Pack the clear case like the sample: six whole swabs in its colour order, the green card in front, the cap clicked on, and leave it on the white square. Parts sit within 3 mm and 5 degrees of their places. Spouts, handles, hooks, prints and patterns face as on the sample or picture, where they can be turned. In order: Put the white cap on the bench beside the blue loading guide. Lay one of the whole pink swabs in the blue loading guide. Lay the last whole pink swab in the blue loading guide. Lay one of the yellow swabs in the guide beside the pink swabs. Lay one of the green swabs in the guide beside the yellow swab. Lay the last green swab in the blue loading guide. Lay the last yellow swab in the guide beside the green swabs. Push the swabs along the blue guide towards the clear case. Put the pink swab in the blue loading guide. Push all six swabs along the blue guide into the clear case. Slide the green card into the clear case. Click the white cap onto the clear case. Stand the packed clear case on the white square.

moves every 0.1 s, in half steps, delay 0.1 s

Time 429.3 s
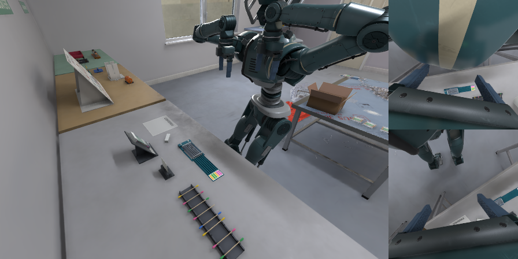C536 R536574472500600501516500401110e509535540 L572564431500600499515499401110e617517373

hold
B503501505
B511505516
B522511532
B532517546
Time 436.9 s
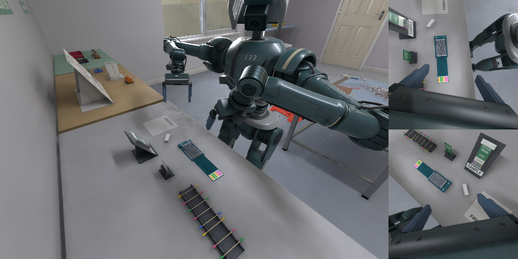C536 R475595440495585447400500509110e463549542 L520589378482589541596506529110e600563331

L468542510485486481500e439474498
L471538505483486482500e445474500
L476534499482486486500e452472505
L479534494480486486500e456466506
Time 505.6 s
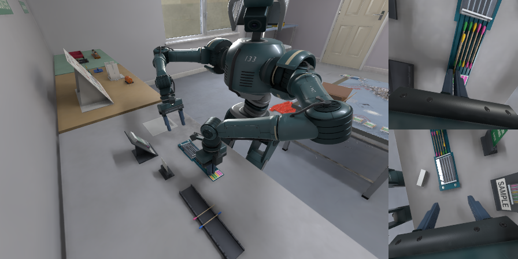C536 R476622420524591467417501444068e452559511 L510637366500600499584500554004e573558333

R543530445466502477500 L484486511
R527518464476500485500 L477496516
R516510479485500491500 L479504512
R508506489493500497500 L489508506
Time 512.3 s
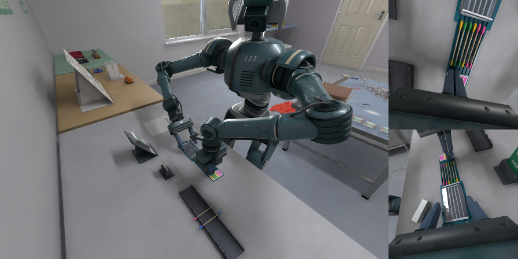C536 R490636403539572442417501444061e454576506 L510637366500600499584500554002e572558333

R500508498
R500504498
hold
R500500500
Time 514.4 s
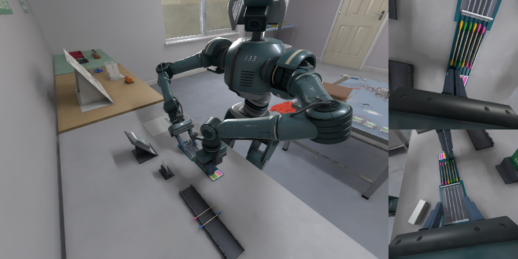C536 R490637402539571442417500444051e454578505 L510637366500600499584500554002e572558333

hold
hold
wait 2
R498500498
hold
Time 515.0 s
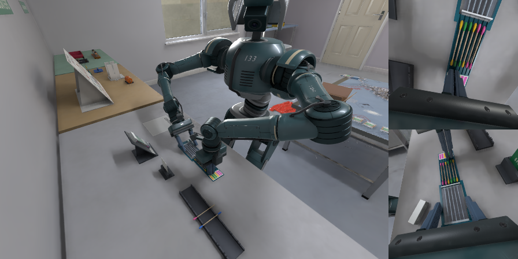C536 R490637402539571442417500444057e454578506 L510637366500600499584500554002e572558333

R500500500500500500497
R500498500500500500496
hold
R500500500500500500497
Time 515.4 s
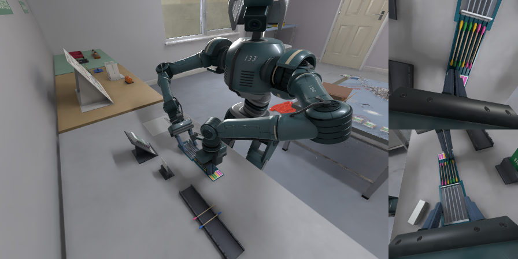C536 R490637402539571442417500444053e454578505 L510637366500600499584500554002e572558333

hold
hold
R500500500500500500511
hold
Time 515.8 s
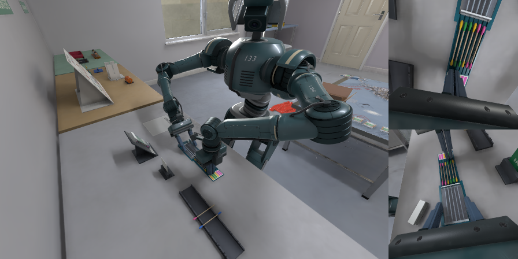C536 R490637402539571442417500444052e454578505 L510637366500600499584500554002e572558333

hold
hold
R497494504
R494482509
R493474513
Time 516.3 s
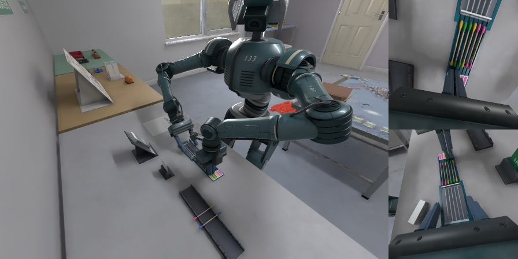C536 R490637402539571442417500444062e454577506 L510637366500600499584500554002e572558333

R493472515
R493476513
R496484509
R499492506
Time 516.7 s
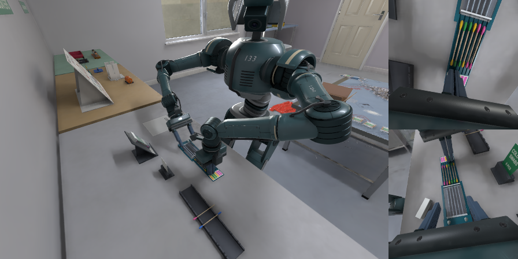C536 R488631405539571442417500444062e454575510 L510637366500600499584500554002e572558333

R500496502
hold
hold
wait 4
R490494510507500503510
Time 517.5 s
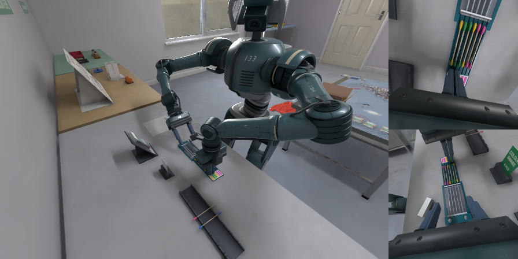C536 R488630406539571442417500444062e454574510 L510637366500600499584500554002e572558333

R479486526517500509500
R462474548529500520500
R447464565540500526500
R437458575547500529500 L494500509
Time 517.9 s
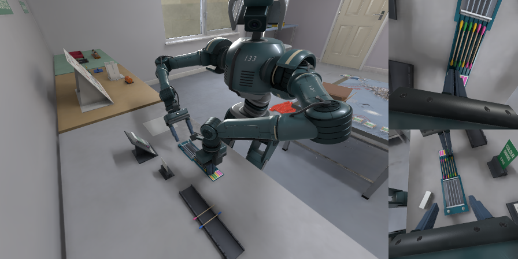C536 R483627412533581451417501444072e453568512 L510637366500600499584500554002e572558333

R435454583551500532500e499422496 L488500518
R433452585551500532500e503422496 L483500523
R433450585551500532500 L481500527502498502500
R435450581551500532500 L475500536
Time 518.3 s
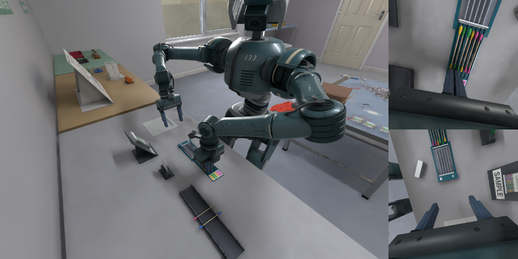C536 R469617429512598483417501444072e453551512 L507637370500600498584500554002e569558334

R439452574545500529500 L469502547500500500500e450498519
R452464558534500523500 L467504553e444500524
R470476539524500515500 L467504553e448504525
R484486521515500509500 L470504549e455506524
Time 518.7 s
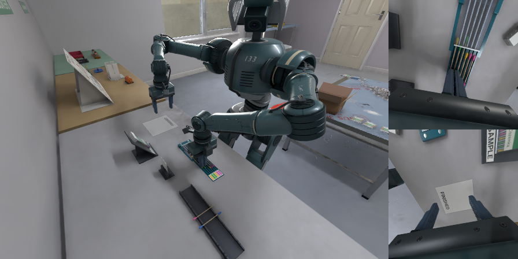C536 R456607445491598515417501445072e454542511 L501637379500600498584501554002e560559337

R490492508507500503500 L474504540502500500500e461502521
R493496505504500503500 L481504527e477504516
L489504514
R500500500502500500500 L495502507
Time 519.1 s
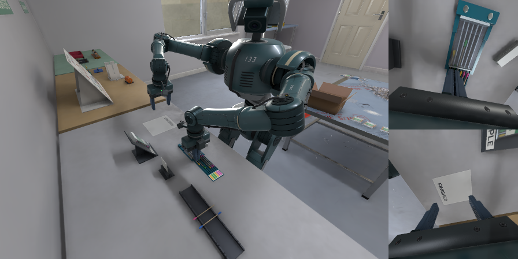C536 R453605448486597522417501445072e454540510 L496637387500600499584501554002e551559342

hold
L505500493
L516496479
R500500500 L532492463
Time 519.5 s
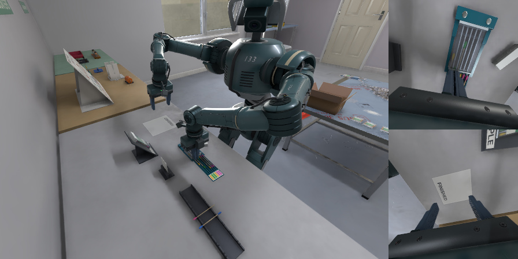C536 R453605448486596523417501445072e454540509 L495637388500600499584501554002e551559342

L544488453
L557492446
L566498443
L558502452
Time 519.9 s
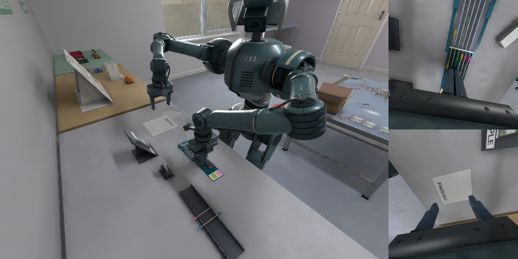C536 R453605448486596523417501445072e454540509 L505635378500600499584501554002e563558336

L543504466
L524506480
L510510492
L502510498
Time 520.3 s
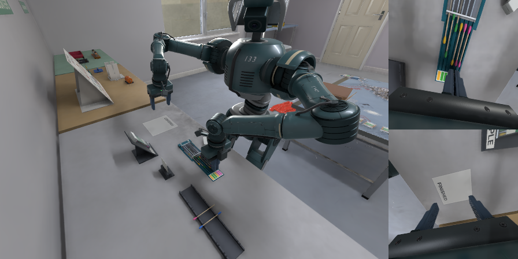C536 R453605448486596523417501445072e454540509 L515636370500600499584501554002e576558332

L498506500
L494502509
L488502518
L483500523e470498508
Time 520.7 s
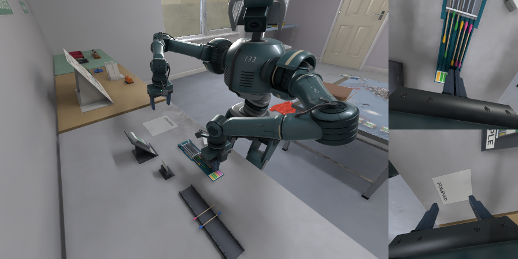C536 R453605448486596523417501445072e454540509 L514637371500600499584500554002e575559332

L480500529e468492510
L476500538e457500514
L471502547e450506519
L465504552
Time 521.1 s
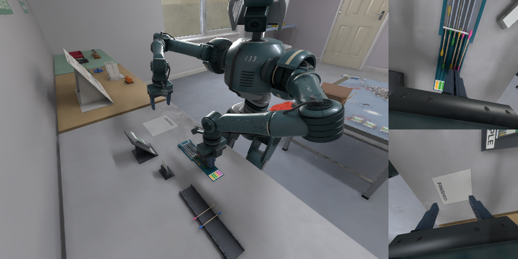C536 R453605448486596523417501445072e454540509 L510637377500600499584501554002e568558334

L465504552
L469504547
L474504540
L482504529
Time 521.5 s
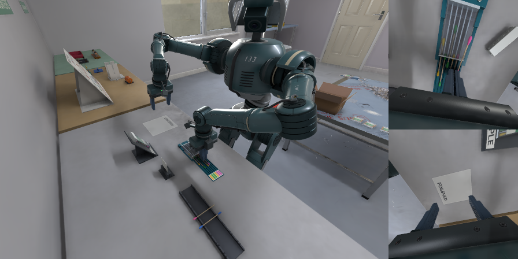C536 R453605448486596523417501445072e454540509 L503637387500600499584501554002e556559339

L489504516
L495504507
L495502507502500500520
L500500500
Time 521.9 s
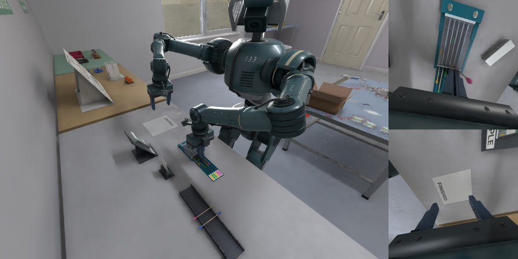C536 R453605448486596523417501445072e454540509 L501637391500600498584501554002e552560341

L505494493
L506476489
L497458483
L474452477
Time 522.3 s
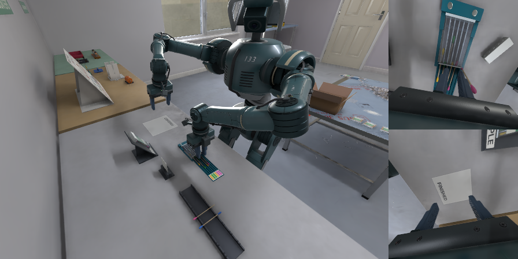C536 R453605448486596523417501445072e454540510 L502635390500600499584500554022e554559340

L450454474
L432452471
L426452470500502502500
L430454470e469476523
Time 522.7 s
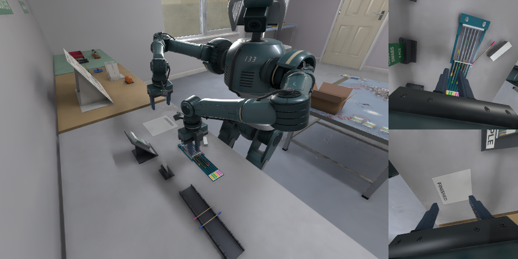C536 R453605448486596523417501445072e454540509 L492624384500600499584500554022e552554341

L440460474
L457472481
L474484489
L487492493
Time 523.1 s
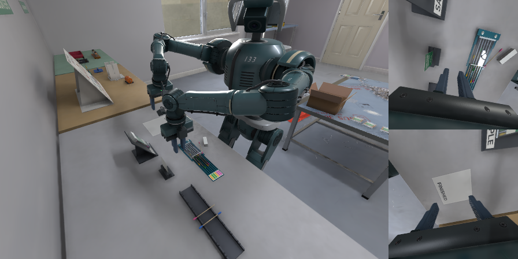C536 R453605448486596523417501445072e454540509 L479615379500600499585500553022e546551346

L493496495
L496498497
L498498500
L498500500
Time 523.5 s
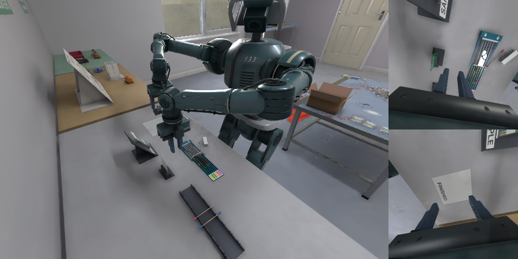C536 R453605448486596523417501445072e454540509 L477614378500600499585501553022e545550347

hold
hold
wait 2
L506506509500500500540
L514514521500500500540
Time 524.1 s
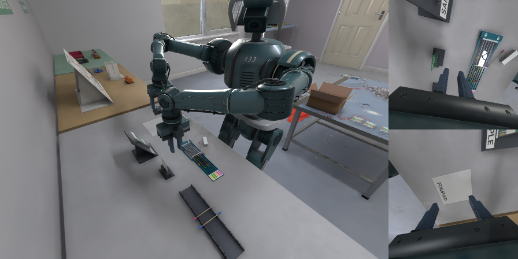C536 R453605448486596523417501445072e454540509 L477614378500600499585501553022e545550347

L527526540500500500539
L536536556
L542544567500498498500
L544548569
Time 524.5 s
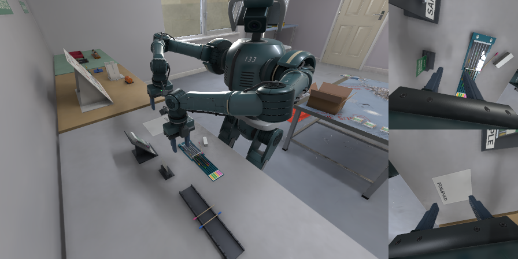C536 R453605448486596523417501445072e454540509 L482620386499600499585501553053e545552346

L537550560
L530550544
L519544526
L508536512
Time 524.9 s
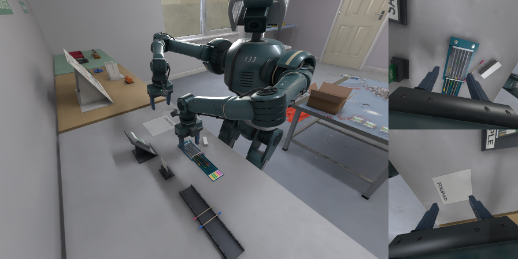C536 R453605448486596523417501445072e454540509 L490631398500600499584501554065e543557348

L502524502
L498512500
L500506500
L500504500
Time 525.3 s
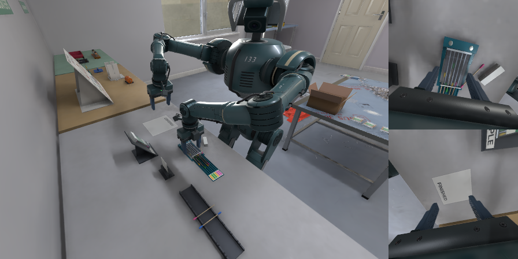C536 R453605448486596523417501445072e454540509 L491636400500600499584500554065e542560349

hold
hold
L500500500500500500497
L500500500500500500496
